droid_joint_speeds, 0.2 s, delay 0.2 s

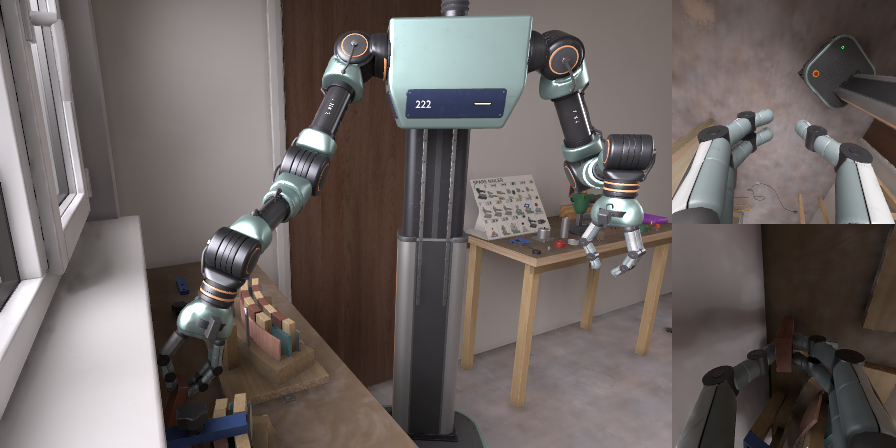R joints 27 20 48 -3 -59 -129, 584 -508 895, 24 -37 -90, -50 74 -44, 12, tips 0 -14 144, 12 15 146, -12 15 147. L joints -19 27 131 27 -108 60, 305 298 1018, 0 0 -100, -75 -66 1, 23, tips 0 21 145, 12 -19 146, -12 -19 146. Torso joints 911. Base. Camera 1169 -206 1320, -97 -7 -25, -7 100 -1

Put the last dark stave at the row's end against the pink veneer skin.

[-0.21, 0.03, 0.60, 0.05, -0.40, 0.04, 1.00, 0.000, 0.000, 0.000, 0.000, 0.000, 0.000, 0.000, 0.000, 0.000, 0.00, 0.00, 0.00, 0.00, 0.00, 0.00, 0.81, 0.000, 0.000, 0.000, 0.000, 0.000, 0.000, 0.000, 0.000, 0.000, 0.000, 0.000, 0.000, 0.00]
